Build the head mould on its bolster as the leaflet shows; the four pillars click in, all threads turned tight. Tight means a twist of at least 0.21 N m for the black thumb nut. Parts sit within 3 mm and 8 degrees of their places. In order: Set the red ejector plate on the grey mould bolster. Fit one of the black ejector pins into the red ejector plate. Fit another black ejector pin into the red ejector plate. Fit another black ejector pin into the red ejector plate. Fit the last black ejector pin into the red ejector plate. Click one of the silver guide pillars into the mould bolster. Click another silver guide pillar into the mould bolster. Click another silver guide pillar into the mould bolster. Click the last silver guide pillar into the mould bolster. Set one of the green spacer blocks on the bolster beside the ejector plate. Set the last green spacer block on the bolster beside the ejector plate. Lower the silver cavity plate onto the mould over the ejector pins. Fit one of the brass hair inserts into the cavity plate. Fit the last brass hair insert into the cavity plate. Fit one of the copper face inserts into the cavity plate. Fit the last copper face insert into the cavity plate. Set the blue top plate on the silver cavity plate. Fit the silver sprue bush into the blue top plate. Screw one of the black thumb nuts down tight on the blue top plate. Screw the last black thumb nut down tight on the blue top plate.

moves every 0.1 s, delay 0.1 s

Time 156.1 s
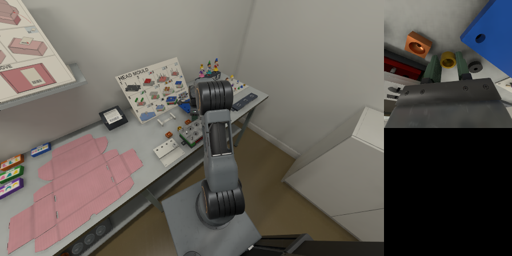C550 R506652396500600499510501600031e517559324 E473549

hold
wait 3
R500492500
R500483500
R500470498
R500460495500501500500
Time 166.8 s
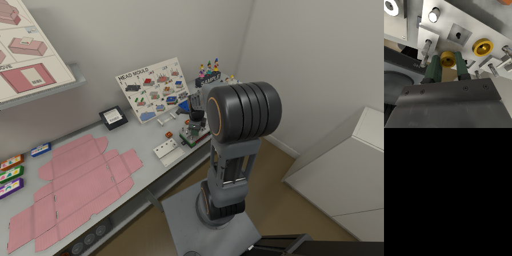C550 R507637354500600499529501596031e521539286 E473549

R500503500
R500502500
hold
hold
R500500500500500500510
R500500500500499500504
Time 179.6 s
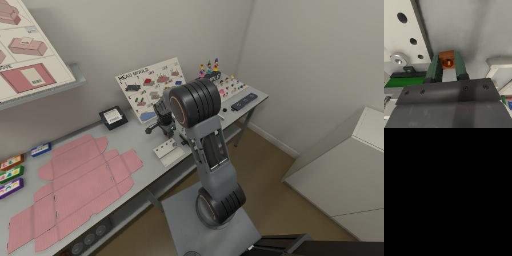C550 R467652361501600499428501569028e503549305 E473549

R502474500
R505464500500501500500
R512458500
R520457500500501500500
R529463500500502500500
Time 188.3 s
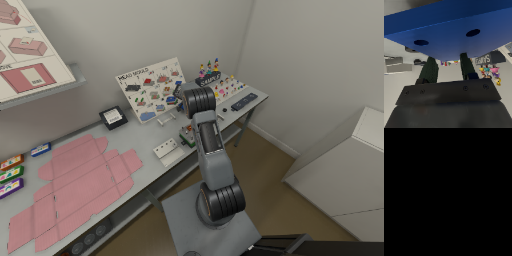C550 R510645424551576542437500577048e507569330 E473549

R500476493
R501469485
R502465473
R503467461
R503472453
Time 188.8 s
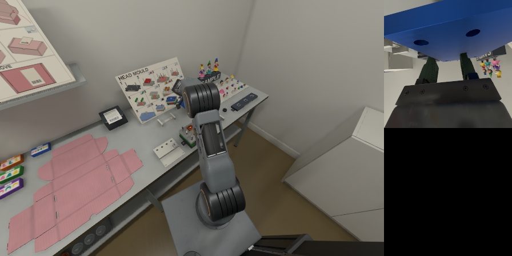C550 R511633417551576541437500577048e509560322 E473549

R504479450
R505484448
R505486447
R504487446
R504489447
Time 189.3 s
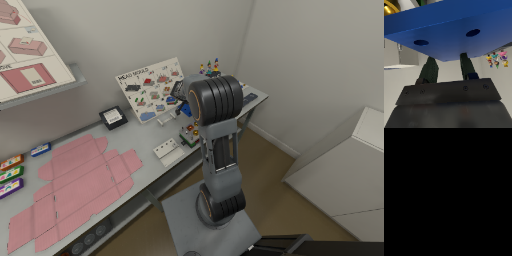C550 R513622390551575542436500577048e514544299 E473549

R504491448
R505493450
R504500458
R503507468
R501510482
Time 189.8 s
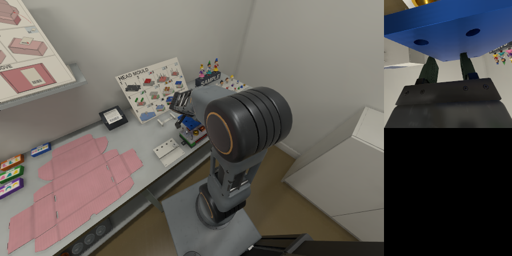C550 R515619364551575542436500577048e521538277 E473549

R500509491
R500506497
hold
hold
hold
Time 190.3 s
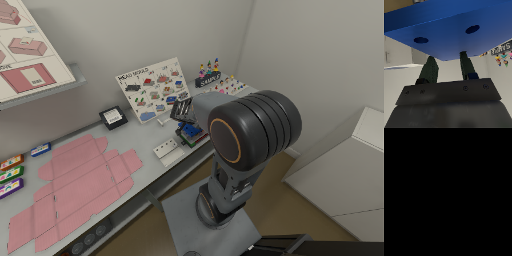C550 R516623358551576541437500577048e522538275 E473549

hold
R499500500502500501500
R499502500503500502500
R499503500
R500503500
R500504500501500500500
R500504500
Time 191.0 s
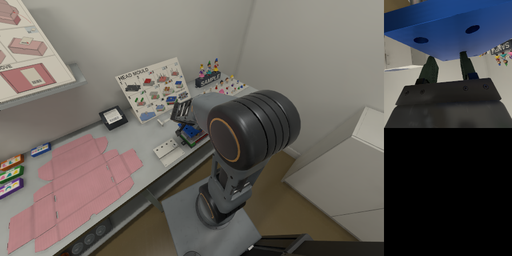C550 R515625359550575543437498577048e522538276 E473549

R499504500
R499504499
R500504499
R500504500
R500504500
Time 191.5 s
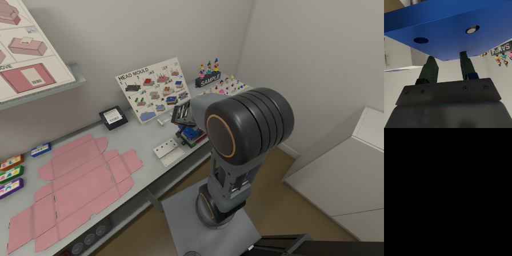C550 R515628359550575543437497577048e521538277 E473549

R499504500
R499504500
R499504500
R499504500501500501500
R500504500
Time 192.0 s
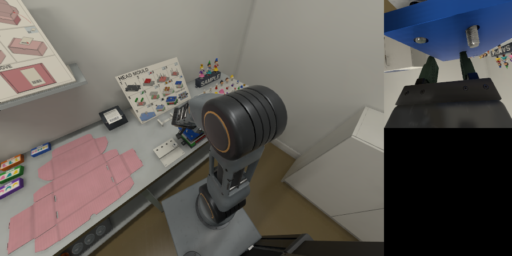C550 R515631359550575543437498577048e520538280 E473549

R500503500
hold
hold
R500499500
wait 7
R500500500500500500510
R500500500500500500503
hold
hold
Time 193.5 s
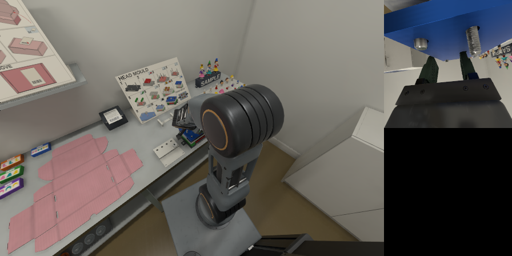C550 R515632359550575543437498577048e520538280 E473549

hold
hold
hold
hold
R500494500
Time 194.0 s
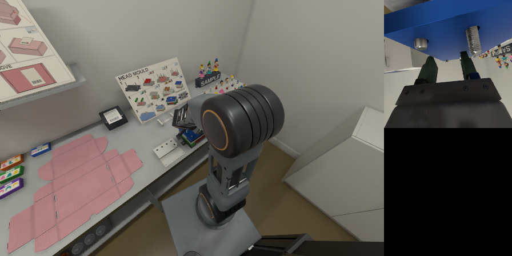C550 R515632359550575544437497577051e520538280 E473549

R499486499
R495477497498503502500
R491473495496506504500
R485477493495509507500
R481484491493512509487
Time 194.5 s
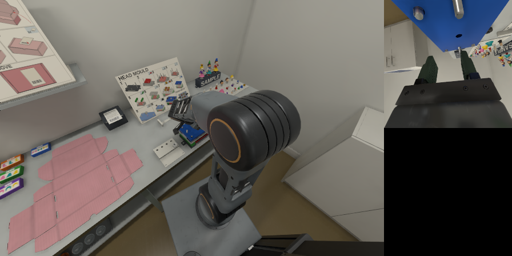C550 R513622357549579538442497581051e522538275 E473549

R478493490493513511500
R477499489493513511500
R477502488493514511500
R477504489494514512500
R478505489495514512500
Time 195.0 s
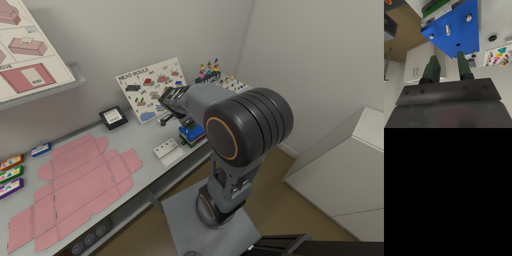C550 R500620351538591516464499593038e521538277 E473549

R477505489496514512500
R477507490497513513500
R477508490497513513500
R477511490498513513500
R477515491498513513500
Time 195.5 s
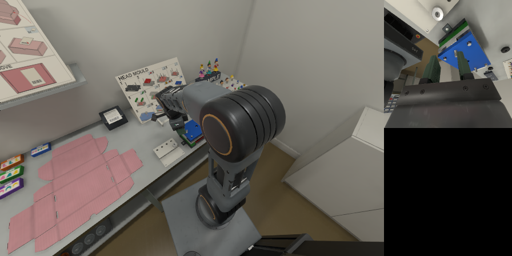C550 R487623345518598502490500599038e519538279 E473549

R479523492499512512500
R481530493499511510500
R487533495500508507500
R493532497500504504500
R497525498500501502500
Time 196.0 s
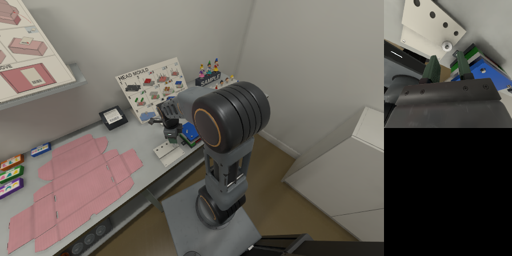C550 R478638342501600499509501600038e516539283 E473549

R499516500
R500507500
hold
hold
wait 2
R501503500
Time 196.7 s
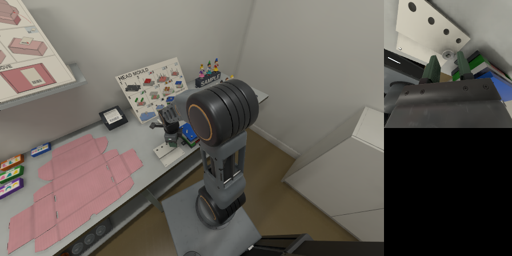C550 R477644341500600499509501600038e514540287 E473549

R501507500500501500500
R500512500
R500514500
R500511500
R500507500
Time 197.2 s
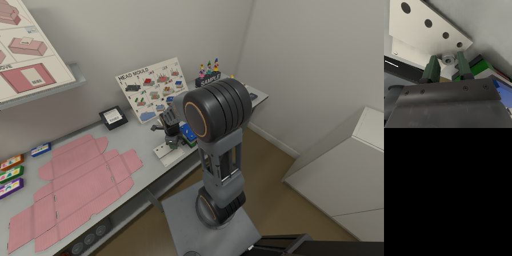C550 R478649341500600499510501599038e512541290 E473549

hold
hold
R500500500500500500462
hold
hold
hold
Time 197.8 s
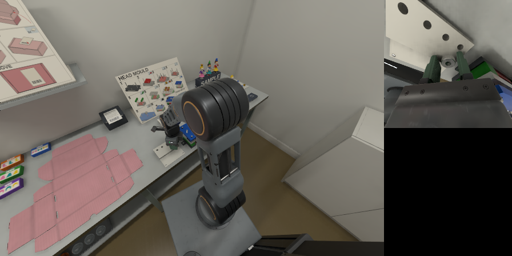C550 R478650341500600499510501599032e511541291 E473549

hold
hold
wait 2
R500494500
R501486500
R501475501
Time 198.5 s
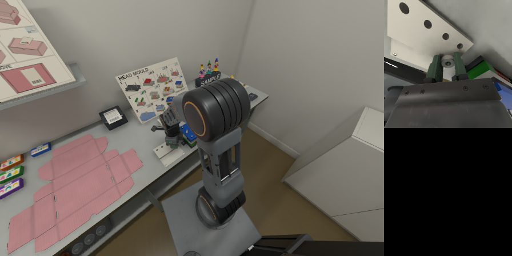C550 R478649341500600499510501599027e512541290 E473549

R502465502
R506458505
R512455508
R521460514
R528468520
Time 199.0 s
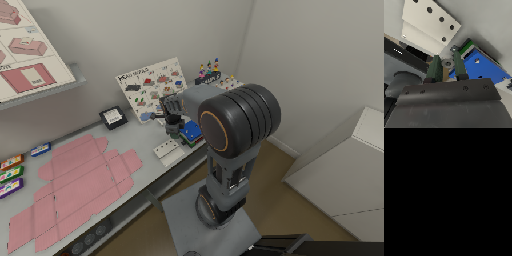C550 R481628344500600499510501599027e519538280 E473549

R535480525
R538491527
R538501527
R535508526
R527515520
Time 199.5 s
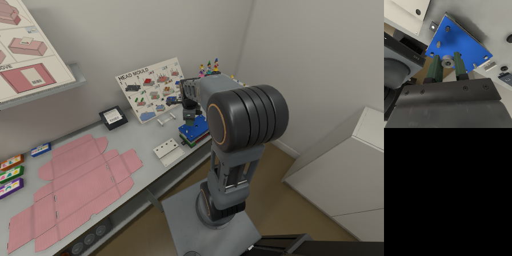C550 R501621358499600499510501599027e521538281 E473549

R518520513
R509519506
R503514502
R500507500
hold
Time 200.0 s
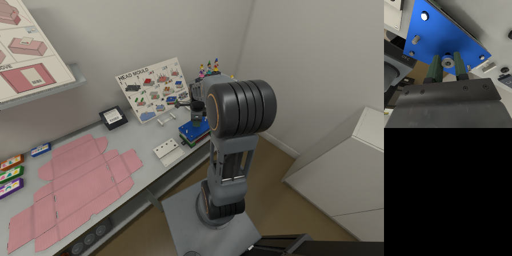C550 R507630363500600499510501599027e521540289 E473549

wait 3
R500501500
R500502500
R499504500
R499505500
R500505500
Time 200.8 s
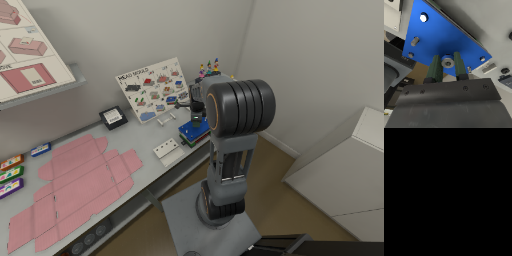C550 R507631363500600499510501599027e521540289 E473549

R501505500
R500506500
R500505500
R500503500
hold
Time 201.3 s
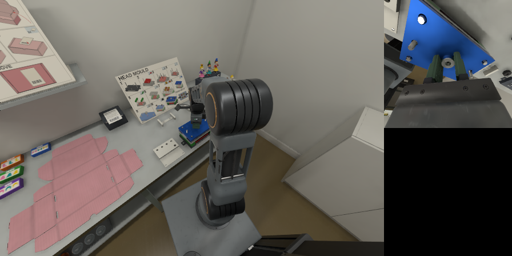C550 R507634363500600499510501599027e521540291 E473549

hold
R500500500500500500510
R500500500500500500508
hold
hold
hold
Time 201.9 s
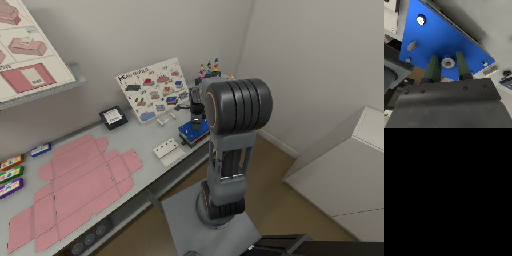C550 R507634363500600499510501599035e521540291 E473549

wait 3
R500494500
R500487501
R501479505500499500500
R502476512500497500507
R504482527500493500500
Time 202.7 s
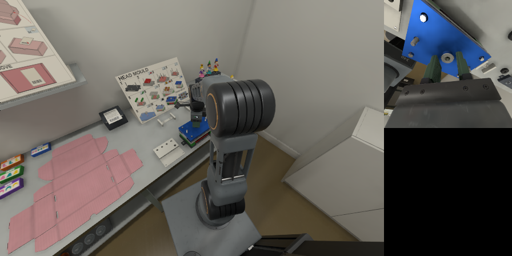C550 R507629363500600499509501600035e521540289 E473549

R507492540500490500500
R508503548500489500500
R509509550500488500500
R509515551500488500500
R509518551500488500500
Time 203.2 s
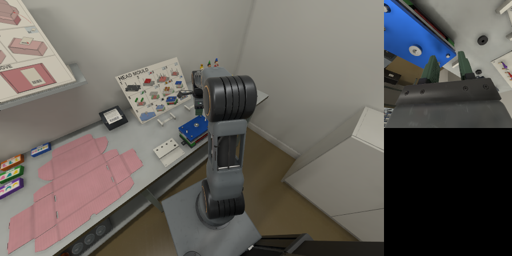C550 R511625384500600499492501600042e521546306 E473549

R508523548501488500500
R507528543501490500500
R505532531501493500500
R503532519501495500500
R501524508
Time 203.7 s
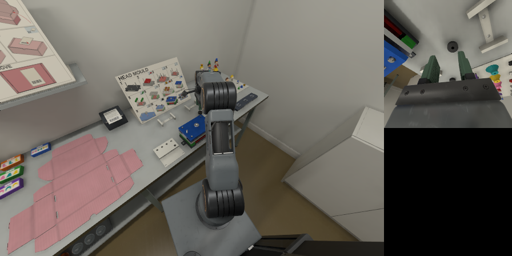C550 R515639407499600499473501596042e521562327 E473549

R500516502
R500507499
R500502500
hold
hold
hold
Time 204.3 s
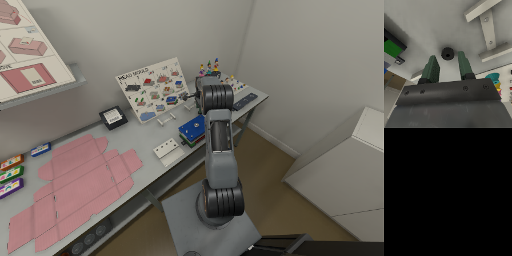C550 R515646410499600500471500596042e521566331 E473549

R500503500
R500508500
R500512500
R500514500
R500511500
R500507500
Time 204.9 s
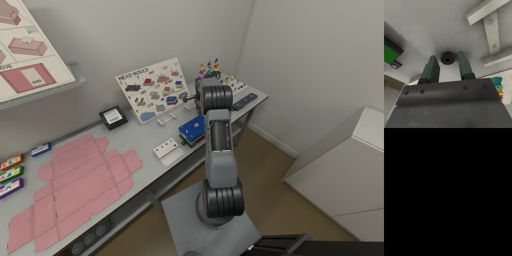C550 R515651410499600500471500596042e521567332 E473549

hold
hold
R500500500500500500460
hold
hold
hold
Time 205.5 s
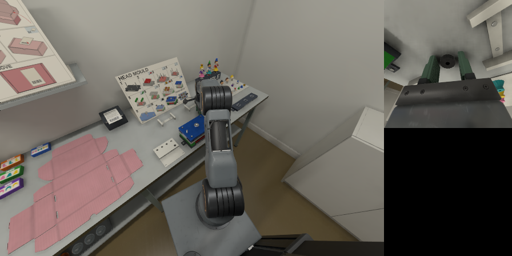C550 R515653410499600500471500596041e521568332 E473549

hold
hold
hold
hold
R500493499
R500484498
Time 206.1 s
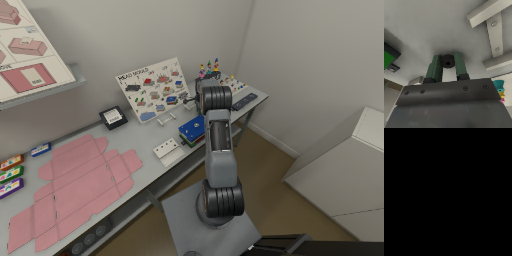C550 R515653410499600499471500596028e521568332 E473549

R501472494500498500500
R502462489500496500500
R503457479500494500500
R504459469500491500500
R505465460499488500500
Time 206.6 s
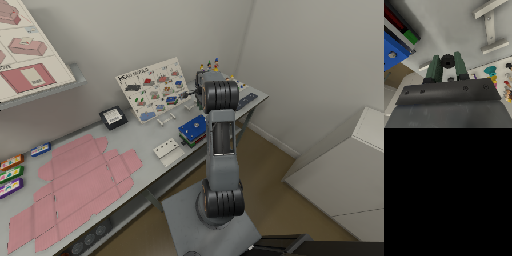C550 R516635403499600500464500593028e522559324 E473549

R506471455499486500500
R507478454499486500500
R507484454499486499500
R505496462500488499500
R503506471500491500500
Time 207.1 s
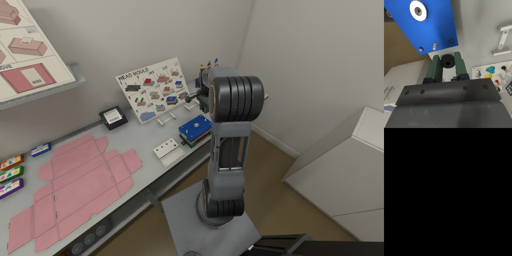C550 R520622379500600500442500581028e523544301 E473549

R502511484499495500500
R501511494499498500500
R501507498
R500502500
R500500500
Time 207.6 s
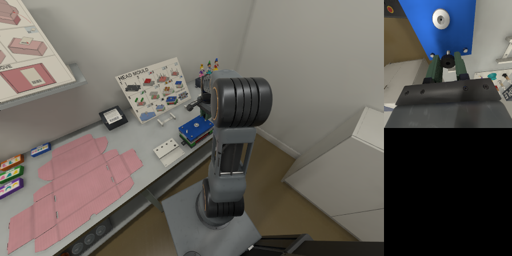C550 R520626373500600499437500577028e524542296 E473549

hold
hold
hold
R500501501
R500502501
R500504500
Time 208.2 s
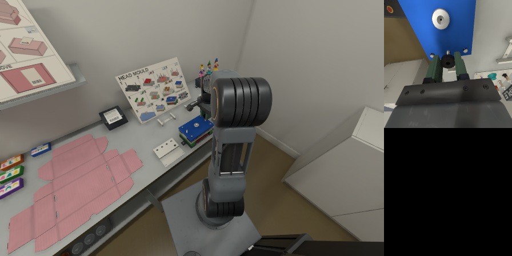C550 R520627373500600499437500578028e524542296 E473549

R500505500
R500505500
R500505500
R500506500
R500506500
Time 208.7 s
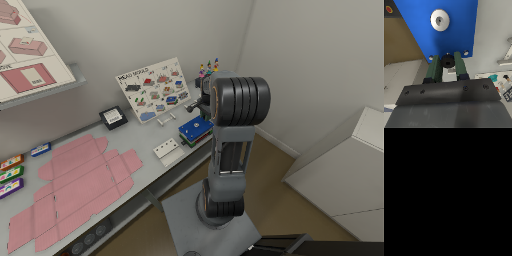C550 R520629373500600499437500578028e524542297 E473549

R500505500
R500504500
hold
R500500500
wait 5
R500500500500521500500
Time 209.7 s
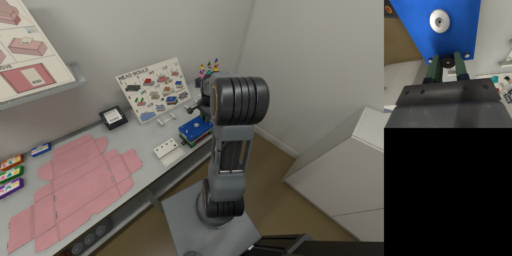C550 R521631373500600499437500578028e524542298 E473549

R499500500500543500500
R500500500500551500500
R500500500500551500500
R500500500500552500500
R500500500501552500500
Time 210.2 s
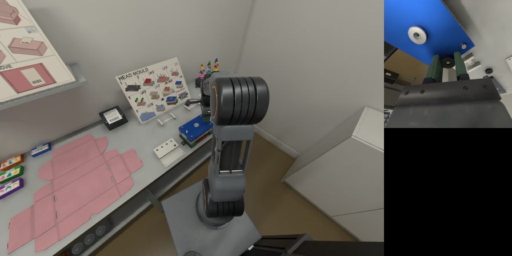C550 R521631373500600499501501600028e524542298 E473549

R500500500501552500500
R500500499500552500500
R500500499500552500500
R499500499501552500500
R499500499500551500500
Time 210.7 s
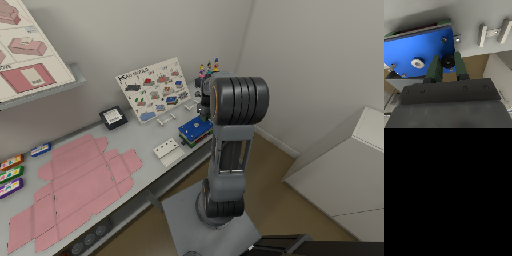C550 R521631373500600499584501555028e524542298 E473549

R499500499500552500500
R499500499500552500500
R499500499500552500500
R499500499500552500500
R499500499500552500500
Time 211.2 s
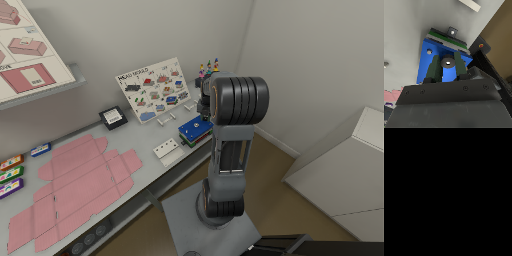C550 R521631373500600500592500462028e524542298 E473549

R499500499500551500500
R499500499500551500500
R498500499500552500500
R498500499500552500500
R498500499500552500500
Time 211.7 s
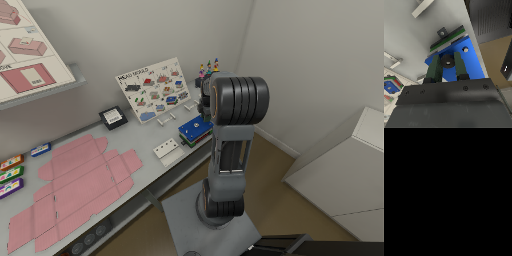C550 R521631373500600499521500402028e524542298 E473549

R498500500500552501500
R498500500500552501500
R498500500500552500500
R498500500501552500500
R498500500501548500510
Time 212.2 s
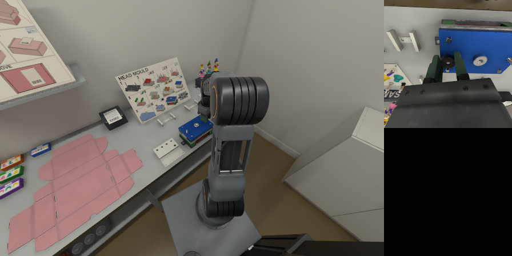C550 R521632373500600499431499428028e524542298 E473549

R499500500500530500506
hold
hold
R499500500501496500500
R500500500501477500500
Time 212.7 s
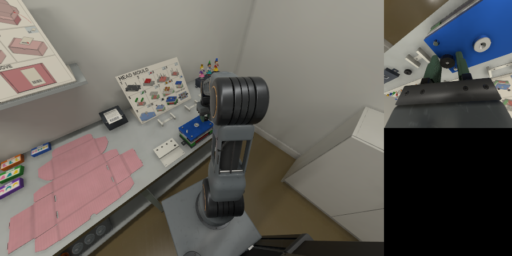C550 R521632373500600499406500466034e524542298 E473549

R500500500500456500500
R500500500500446500500
R500500501500445500500
R500500500500445500500
R500500500500445500500
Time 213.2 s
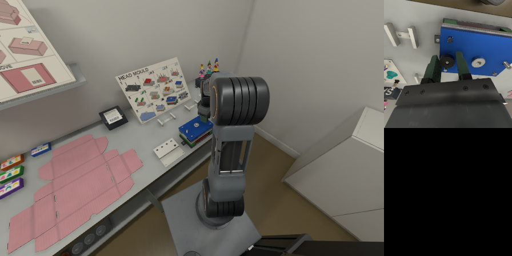C550 R520632373500600500454500411034e524542298 E473549

R500500500500445500500
R500500500500445500500
R500500500500444500500
R500500500500444499500
R500500500500445499500
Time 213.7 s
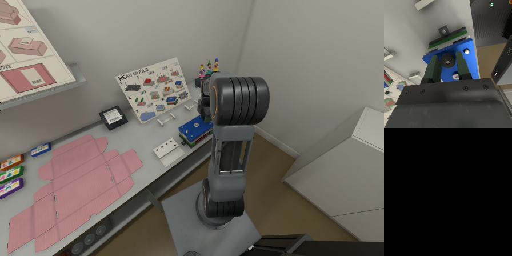C550 R520632373499600500554500416034e524542298 E473549

R500500500500444500500
R500500500500444500500
R500500500500445500500
R500500500500445500500
R500500500500444499500
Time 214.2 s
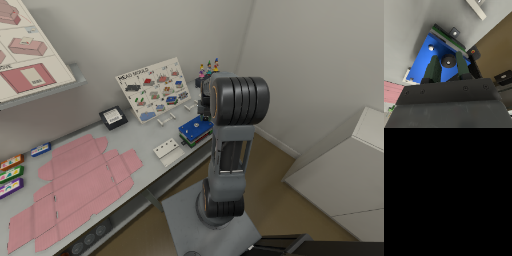C550 R520632373499600500600501504034e524542298 E473549

R500500500500444499500
R500500500500445500500
R500500500500445500500
R500500500500445500500
R500499500500444500500
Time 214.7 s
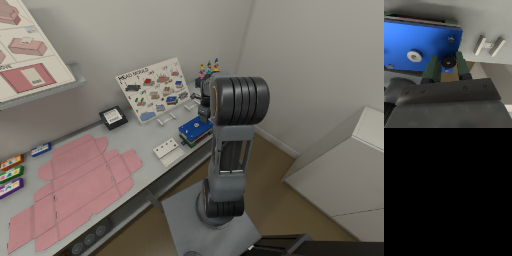C550 R520632373499600500547500588034e524542298 E473549

R501499500500444500500
R500500500500445499500
R500500500500445499500
R500500500500444500500
R500500500500448500500
